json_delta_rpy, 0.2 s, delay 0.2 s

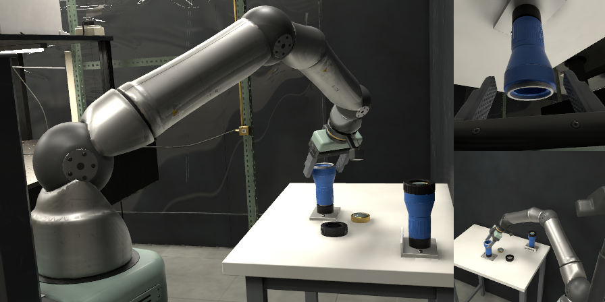R 745 -117 117, 39 49 -78, -79 62 -1, 80. Base. Camera -572 -633 410, 85 51 -16, 50 -86 -7

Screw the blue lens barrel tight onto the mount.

{"arm": {"position": {"x": 0.4, "y": 0.4, "z": 0.6}, "rotation": {"roll": -8.4, "pitch": 3.7, "yaw": 14.2}}}
